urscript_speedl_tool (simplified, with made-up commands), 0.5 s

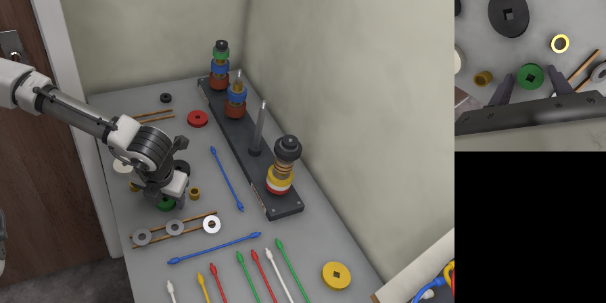R -84 738 513, 7 98 20, 95 -1 -31, 64. Base. Camera 1555, 6 74 67, 100 -8 0

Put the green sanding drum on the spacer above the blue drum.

speedl(in_tool([0.000, 0.000, 0.001, 0.00, 0.00, 0.00]), a=5)
rq_move(168)
set_base([0.000, 0.000, 0.000])
